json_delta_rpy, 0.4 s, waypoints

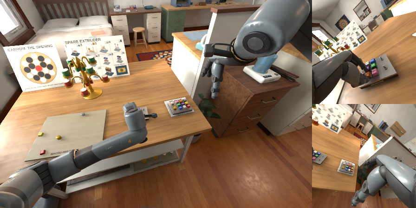R 493 -154 1142, 0 0 -100, 100 0 0, 96, tips 17 -13 122, 29 106 124, 6 107 125, -18 107 121. L 574 163 845, 24 13 -96, -86 -44 -27, 2, tips 16 -33 124, 24 -58 125, 6 -44 72, -13 -40 64. Camera 130 5 1404, 69 5 -72, 7 -100 0

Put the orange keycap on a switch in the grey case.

{"right": {"position": {"x": 1.0, "y": 0.3, "z": -0.6}, "rotation": {"roll": 0.0, "pitch": 0.0, "yaw": 0.1}}, "left": {"position": {"x": -2.1, "y": 0.2, "z": 0.0}, "rotation": {"roll": 2.2, "pitch": -10.1, "yaw": 2.1}, "grip": 0.01, "thumb": {"thumb_x": 1.1, "thumb_y": -2.8, "thumb_z": -1.2}, "index": {"index_x": 0.1, "index_y": 2.4, "index_z": -0.6}, "middle": {"middle_x": 0.0, "middle_y": 0.1, "middle_z": 1.4}, "ring": {"ring_x": 0.1, "ring_y": 0.0, "ring_z": 1.3}}}
